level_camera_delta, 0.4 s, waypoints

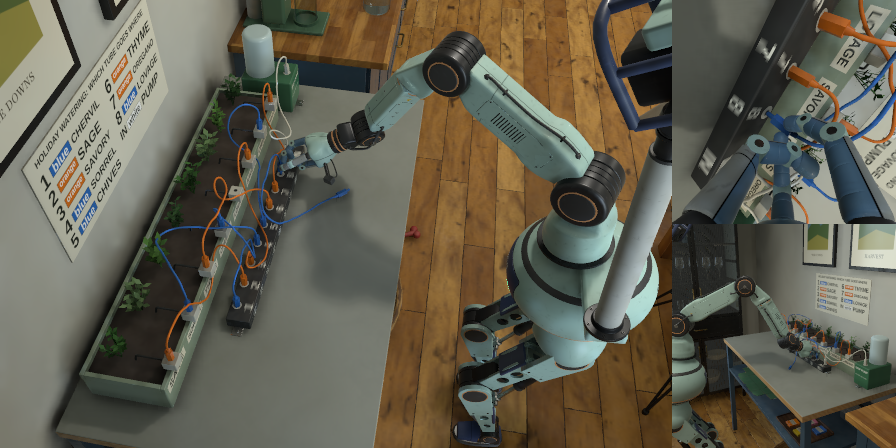R -131 1186 1178, -86 51 -2, -51 -86 6, 17, tips 0 27 105, 11 2 144, -12 3 144. Base. Camera 2072, 0 77 64, 100 -1 0

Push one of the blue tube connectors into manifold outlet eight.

R500509500500500500485t500500499i489499495m512499494 B500500500
